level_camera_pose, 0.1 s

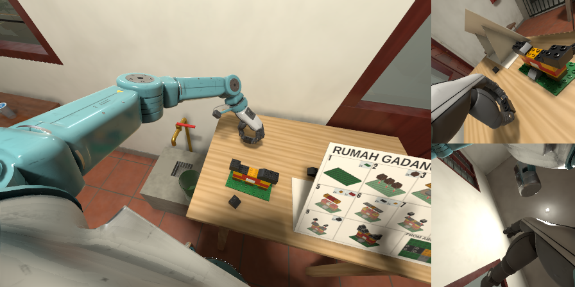R 356 157 70, 24 -38 89, -68 -72 -12, 96, tips 15 -12 123, 21 106 124, 4 106 125. L 129 515 434, 1 100 0, -91 0 42, 26, tips 15 -27 124, 21 -67 125, 4 -68 125. Base. Head 29 52. Camera 587, 0 78 62, 100 0 0
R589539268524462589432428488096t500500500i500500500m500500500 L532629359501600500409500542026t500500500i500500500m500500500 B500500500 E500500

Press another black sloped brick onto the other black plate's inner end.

L532624356500600500417500556011t503473491i499518494m500508497
